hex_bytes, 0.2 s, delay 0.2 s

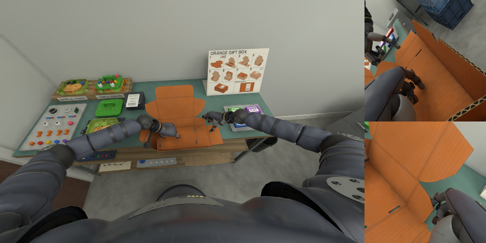R 149 630 401, -31 95 -10, -52 -8 85, 49, tips 15 3 124, 15 91 125, 6 44 75, -10 40 66, -22 39 60. L -68 657 331, 1 98 18, -100 1 1, 42, tips 15 -7 119, 15 -85 120, 6 -44 74, -10 -40 66, -22 -39 59. Base. Head -6 56. Camera 670, 0 83 56, 100 0 0

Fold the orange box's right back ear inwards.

8C67B18118287946B97DB800800800800800800800800800800800800800800800800800800800800800871800800800800800800800800800800800800800800800800800800800800
